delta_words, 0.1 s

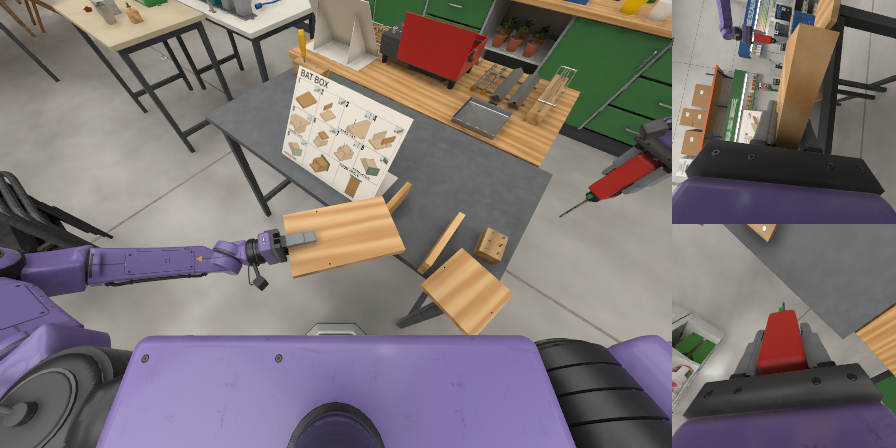R 634 381 332, 4 100 1, -19 0 98, 46. L -63 516 248, 97 1 24, -1 100 0, 22. Base. Head 0 60. Camera 636, 0 87 50, 100 0 0

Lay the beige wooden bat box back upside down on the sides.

R left 1 up 2 tipaway 0 close 10 L left 1 up 1 near 1 tipright 1 close 22 B500500437
